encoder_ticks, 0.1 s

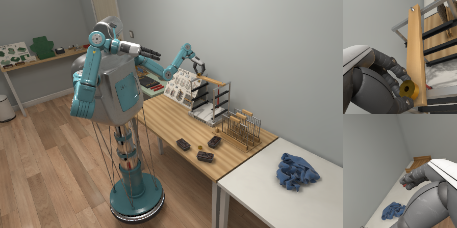R joints 85 52 -22 121 76 -93 103, 419 -197 1549, 35 80 -49, 92 -39 1, 96, tips 15 -12 123, 21 106 124, 4 106 125. L joints 35 26 58 88 16 -105 -52, 378 614 1128, 1 1 -100, -100 -6 -1, 14, tips 14 -32 123, 27 -65 126, 5 -55 124. Torso joints 494. Base. Camera 952 -1103 1871, -38 76 -52, 91 40 -8
3010,2636,1802,3430,2918,992,3221,96,15,-12,123,21,106,124,4,106,125,2441,2339,2710,3053,2236,851,1451,14,14,-32,123,27,-65,126,5,-55,124,494,0,0,2048

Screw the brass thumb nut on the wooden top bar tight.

3010,2636,1802,3430,2919,992,3221,96,15,-12,123,21,106,124,4,106,125,2440,2337,2709,3052,2234,850,1451,15,16,-31,123,27,-67,126,6,-57,123,494,0,0,2048
